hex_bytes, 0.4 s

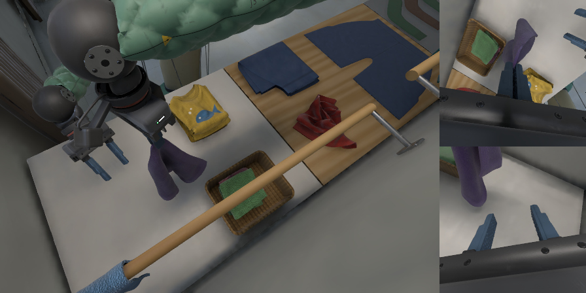R -257 589 201, 54 64 -55, -43 -35 -83, 56. L -102 386 190, 12 99 -9, -80 15 58, 3. Base. Camera 798, 5 91 42, 100 -5 0

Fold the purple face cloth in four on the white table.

88078A84F7B7898A897688B77AE80C7FB7CF710FA8800800800
